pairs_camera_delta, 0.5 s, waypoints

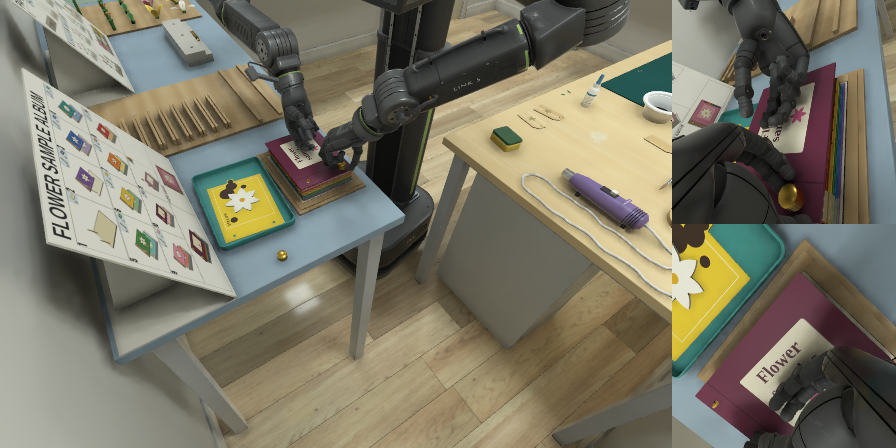R -58 -175 773, 49 79 -37, -12 48 87, 18, tips 13 24 104, 20 55 105, 5 55 106, -8 34 56, -18 33 50. L 13 -125 766, 1 64 77, 95 23 -21, 28, tips 13 -20 104, 19 -62 105, 5 -59 105, -8 -34 54, -19 -34 48. Base. Camera 1368, 1 -64 -77

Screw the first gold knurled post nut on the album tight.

R: position x=-1 y=+2 z=+3 rotation rx=-0.3 ry=+0.2 rz=+0.0 grip=+4 thumb thumb_x=+0 thumb_y=+0 thumb_z=+0 middle middle_x=+0 middle_y=+8 middle_z=+1 little little_x=+0 little_y=+0 little_z=+0 | L: position x=-3 y=-1 z=+2 rotation rx=+0.3 ry=-39.5 rz=-46.3 grip=-8 thumb thumb_x=+0 thumb_y=-4 thumb_z=+0 index index_x=+1 index_y=+8 index_z=+1 middle middle_x=+0 middle_y=+5 middle_z=+0 ring ring_x=+0 ring_y=+0 ring_z=+1 little little_x=+0 little_y=+1 little_z=+2 | base forward=+0 left=+0 turn_left=+0.0
